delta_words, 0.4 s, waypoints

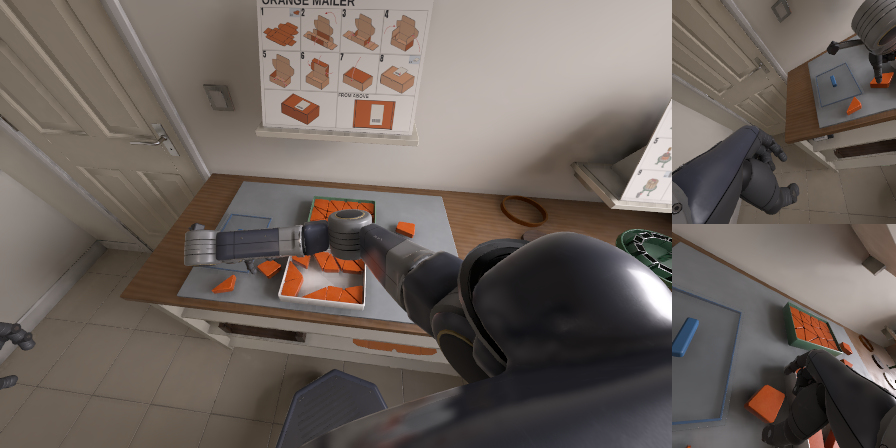R -211 587 354, 0 100 0, 59 0 81, 54, tips 15 0 124, 15 93 126, 6 43 74, -10 40 66, -21 39 60. L -496 404 59, 0 100 0, 30 0 -95, 21, tips 15 -22 124, 15 -72 125, 6 -43 74, -10 -40 66, -21 -39 59. Base. Head -27 50. Camera 668, 0 77 64, 100 0 0

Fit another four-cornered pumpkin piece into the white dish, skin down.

R right 1 down 24 near 1 close 8t500506500i500496500m500500500r500500500l500500500 L right 0 close 1t500500500i500501500m500500500r500500500l500500500 B500500500
